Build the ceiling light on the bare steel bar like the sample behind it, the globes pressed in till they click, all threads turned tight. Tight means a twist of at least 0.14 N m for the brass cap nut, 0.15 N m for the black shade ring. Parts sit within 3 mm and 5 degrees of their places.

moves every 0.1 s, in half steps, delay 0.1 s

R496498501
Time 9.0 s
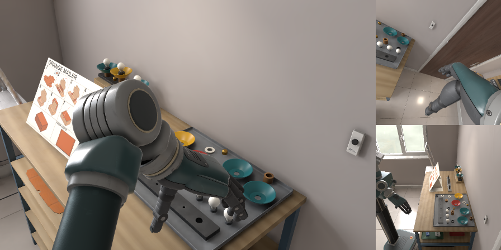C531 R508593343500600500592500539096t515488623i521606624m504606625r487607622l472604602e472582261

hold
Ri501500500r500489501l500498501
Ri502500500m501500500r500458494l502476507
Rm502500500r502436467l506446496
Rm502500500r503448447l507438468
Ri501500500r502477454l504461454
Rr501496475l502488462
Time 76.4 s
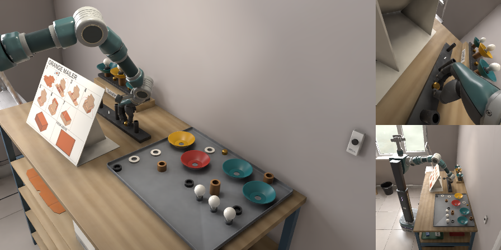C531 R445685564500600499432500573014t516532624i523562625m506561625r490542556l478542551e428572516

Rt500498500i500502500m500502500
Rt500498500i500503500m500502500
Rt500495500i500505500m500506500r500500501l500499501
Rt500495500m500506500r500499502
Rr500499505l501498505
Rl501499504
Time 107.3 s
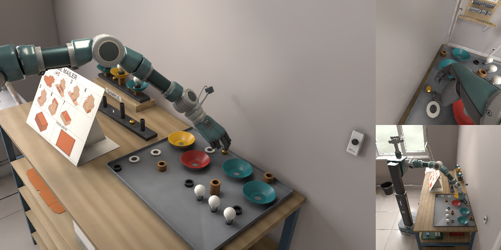C531 R540679520533590529566500425027t515526624i523568625m506568626r490540566l478539560e440588509

R482496507 B495498500
R482498510 B492497500
R480498512 B490496500
R476498516 B488496500
R473496516 B487496500
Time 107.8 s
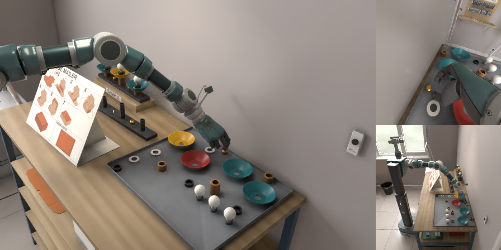C531 R540679520533590529566500425027t515526624i523568625m506568626r490540566l478539560e442586507

R471498519 B486495500
R472496520 B485495500
R472500520 B485495500
R472500520 B485495500
R472498520 B486494500
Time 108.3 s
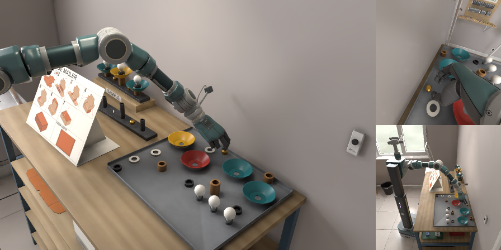C531 R540679520533590529566500425027t515526624i523568625m506568626r490540566l478539560e448581501

R474498522 B486495501
R475500520 B487496501
R478498515 B489496500
R480496512 B491496500
R485498510 B492497500
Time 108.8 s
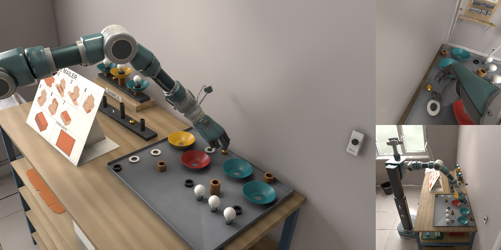C531 R540679520533590529566500425027t515526624i523568625m506568626r490540566l478539560e452579498

R486500509 B494498500
B497499500
R494496500
hold
hold
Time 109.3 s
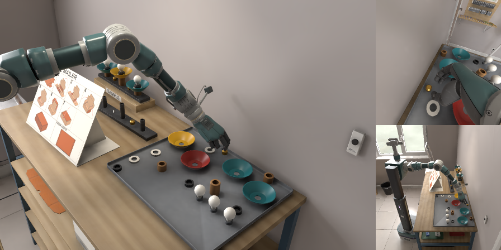C531 R540679520533590529566500425027t515526624i523568625m506568626r490540566l478539560e454578496

hold
hold
R506508503
R516518507
R524536509
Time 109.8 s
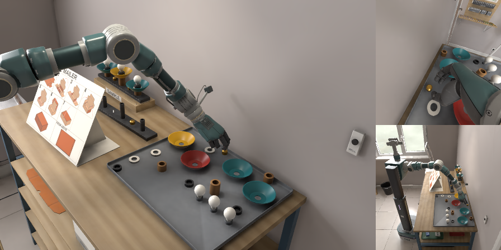C531 R540679521533590529566500425027t515526624i523568625m506568626r490540566l478539560e454579496

R526546511
R513542507
R500528503t500502500i500498500m500497499
Rt500504500i500496500m500494499
R493504499m500495500
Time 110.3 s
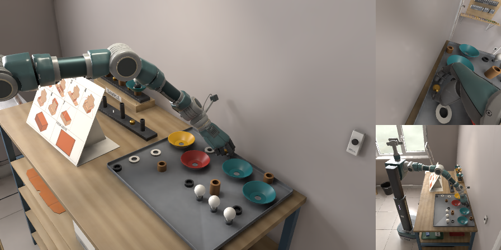C531 R546689523533590529566500425027t515526624i523568625m506567625r490540566l478539560e454594499

Rt500504500i500496500
Ri500496501m500497501
R493504499t500498500i500496500m500501501
Rt500502499i500500499m500500501
Rt500508498i500499499m500498499r500500498l501500498
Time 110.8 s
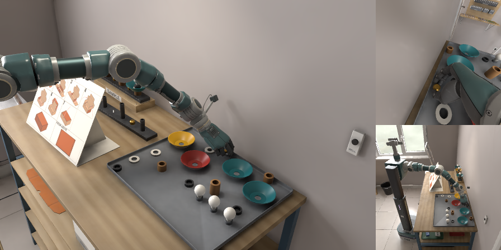C531 R546689523533590529566500425018t515529624i523562626m506562625r490540566l478539560e454594499

Rt501513497i500498499m500496499r500500497
Rm500495498l501500497
R493502496i499496499r500500497
R491500492t499509498r500500497l501500497
R487500487m499493498
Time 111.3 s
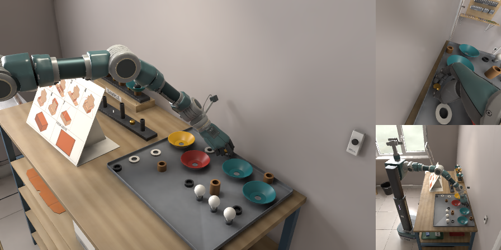C531 R546689523533590529566500425014t516532624i524561625m507562624r490540563l479539557e454594499

R483500483r500500497l500500498
R481500482l500500498
R481500482
R483500481i500497499r500501498l500501498
R484500482
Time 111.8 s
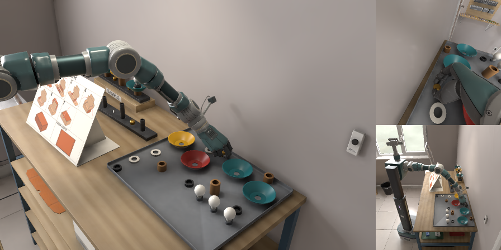C531 R543689520533590529567500425014t516532624i523560625m506561624r490540559l479539553e454590498

R486500486
R489500492t499510497r499501499l500501499
hold
Rt499508498i500498500m500496499r500501499
R494498497t500502500i500499500m500498500r501500500
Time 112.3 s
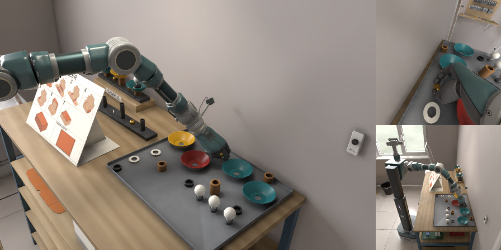C531 R542689517533590529566500425014t516532624i523560624m506561624r490541557l478541552e454588498

Rt500499500i500501500m500501500l500499501
Rt500499500i500502500m500501500r500499501
Rt500498500i500503500m500502500
Rt500498500i500503500m500503500
Rt500496500i500504500m500505500
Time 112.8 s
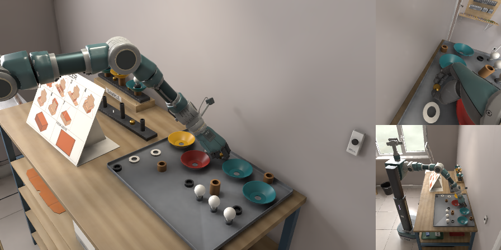C531 R542689517533590529566500425018t516529624i524562625m506562625r491541558l478540552e454588498

Rm500506500
hold
Rm500503500
R496496499
R496486499
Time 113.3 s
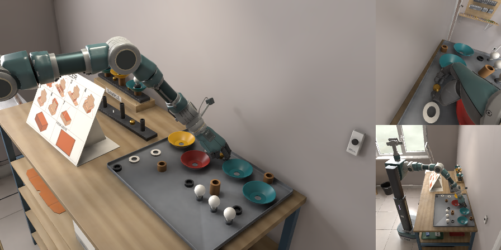C531 R542689517533590529566500425026t516526624i524565625m506568624r490541558l478540552e454588498

R496476499500498500500t500501500i500499500m500499501
R496474499496488504500t499500500i500501501r500500503l501499502
R499480499492476509500i500502501r500500504l501498503
R499488499487470510500l501499505
R500492500486468512500i500502500
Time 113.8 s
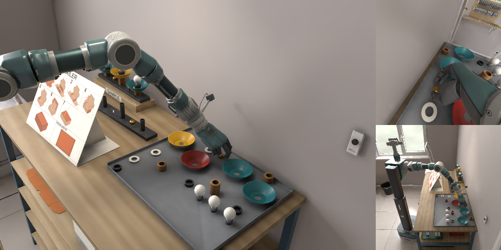C531 R542685517526592529575500433027t515526624i524567626m506568625r491540561l479539555e454583496

R499496501485466510500r500500502
R497496500485466510500l500500502
R497496500483466509500r500500502
R496494501482466507500r499500502
R494496503482464507500l500501501
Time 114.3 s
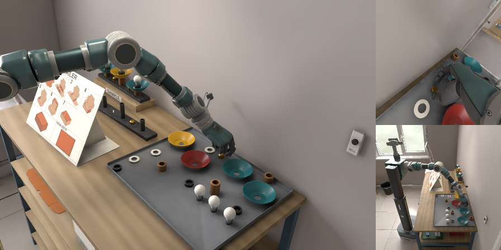C531 R542684517511597521590500456027t515526624i524568625m506568625r491540563l479538559e455582494

R496496501483464506500r500500502
R496496501482466505500
R496494501482466502500
R494494503484470502500
R493496502487476502500
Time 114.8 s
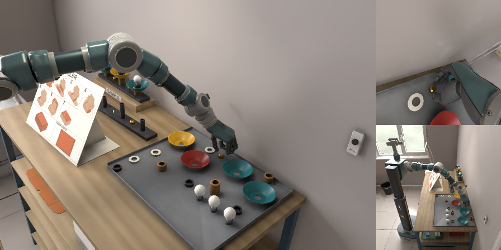C531 R542684517501600507599500486028t515526624i524568625m506568625r490540566l479539560e457583491

R493498502492486500500
hold
R493496499
R493496499
hold
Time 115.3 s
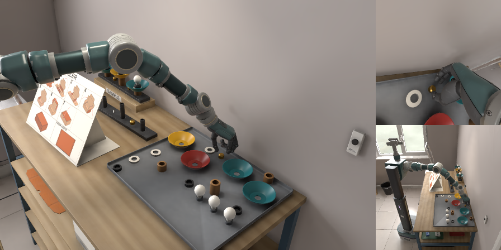C531 R542684517500600500600500497028t515526624i524568625m506568625r490540566l479539560e457583490

hold
hold
R493504499
R491512497
R491522497
R493528499
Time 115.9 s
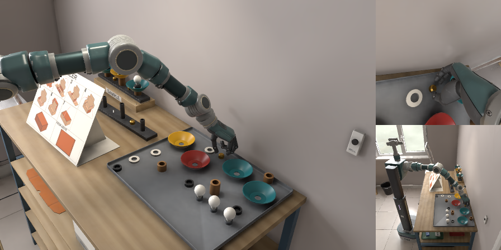C531 R542686517500600500600500497028t515526624i524568625m506568625r490540566l479539560e457585491

R492526500
R493516502t500503500i500497500m500497500
Rt500505500i500495500m500495500
R490504499i500495500
Rt500506500i500495500m500495500
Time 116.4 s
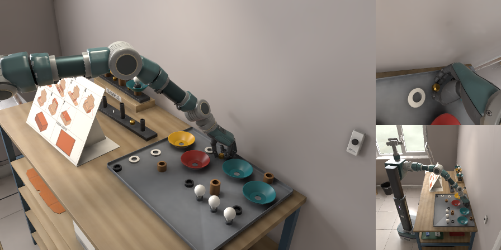C531 R542690517500600501600500497024t515526625i524565626m506564625r490540566l479539560e456590493

Rt500507500i500496500
Rt501513496i499495498m500495498r500500499l500500499
Rt502526491i498489496m500490495r500500497l500500497
Rt502524492m500489496l501500497
Rt503526491i498487496m499487495r500500497
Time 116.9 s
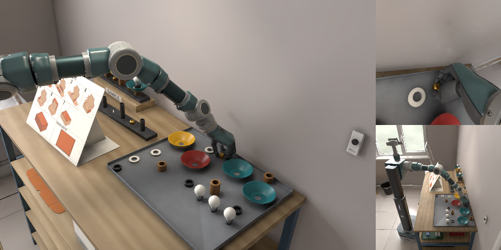C531 R542690517500600501600500497013t515532624i523560625m506560625r490540564l478539558e456590493

Rt503529488i498485495m499485493r500500497l501501498
R491494497t503527490i498487496m499487494l501500498
R491478497t502519494i499492497m500492496r500500497l500500498
R491450497t501513496i499495498m500494497r500500497l500500498
R484428499500504500500t501510497i499496498m501496498l500500498
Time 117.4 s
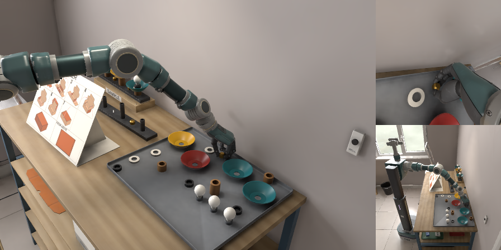C531 R542688517500600500600500497012t515532624i524559625m505560625r491540560l479540555e457588492

R460426504500512500500t501507498i499497499m501497499r499501497l500501498
R437438511499520501500t501505499l500501498
R415450518499530501500t501509498i498494498m500494498
R404458524500536500500t501511497i498493498m499493497r500501499l500501499
R399464524500536500500r500502499
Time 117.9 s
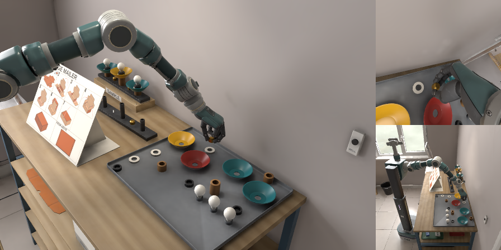C531 R528672520500600500598500480014t515531625i524560625m506560625r490541557l478541552e453568492

R399470522500536500500t501511497i499494498m500495498
R400474520499538501500t501510497
R401476519499540501500t501509497i499495498m500496498
R403478520500538503500t501509498
R403482520501538501500m500496498
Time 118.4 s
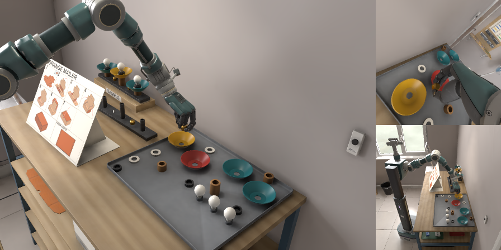C531 R503664526501600500586499449013t515531624i524560625m506559625r490543556l478542551e444554497

R410488519499536501500t501514496i499493498m500494497
R418492516499532501500t501517495i499492498m500493497
R442494511500522503500t501515495
R465496505501514501500t501513496i498493498m500494498
R483498500t502510497i498495498m500495498
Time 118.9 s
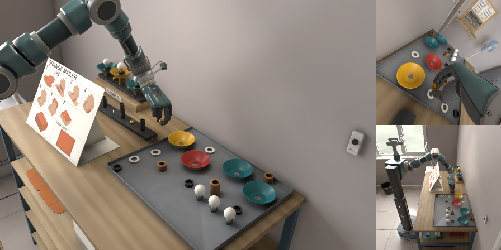C531 R483662531501600500570499429013t514532624i524559625m506560625r490543556l478542551e440551500

Rt501508498i498496498m500496498
Rt501507499i499496499m500497499
Rt501507498m500496498
Rt501510497i499494498m500495498
Rt501508497i499495498m500496498
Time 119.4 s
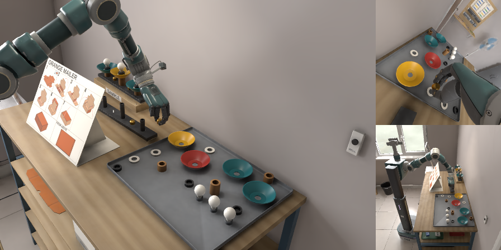C531 R482662531500600500569500428014t515531624i524560625m506560625r490543556l478542551e440550500

R500500497t501507499i499496499m500497499
R503500497t501509498i499495498m500496498r500500501
R504500496t502514496i499493497m500494497
hold
Rt502512497i499494498m500495498r500500499
